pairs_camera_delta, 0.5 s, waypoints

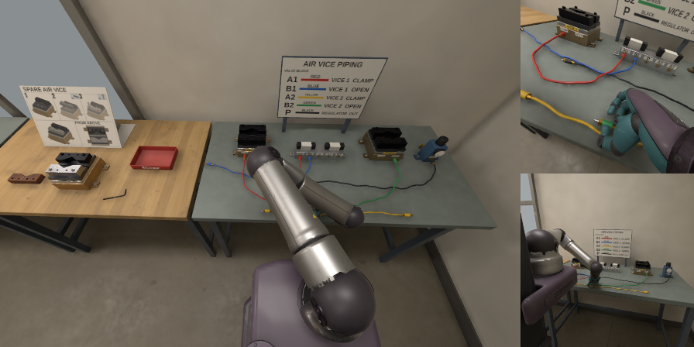R 208 156 896, -40 53 75, 3 -81 59, 12, tips 17 28 107, 17 66 108, 7 44 74, -10 40 66, -22 39 60. Base. Head 2 54. Camera 822, 0 -59 -81

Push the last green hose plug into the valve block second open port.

position x=+0 y=-1 z=+12 rotation rx=+0.0 ry=+1.8 rz=+2.4 grip=+1 index index_x=+0 index_y=+0 index_z=+0 middle middle_x=+0 middle_y=+0 middle_z=+0 ring ring_x=+0 ring_y=+0 ring_z=+0 little little_x=+1 little_y=+0 little_z=+0 | base forward=+0 left=+0 turn_left=+0.0
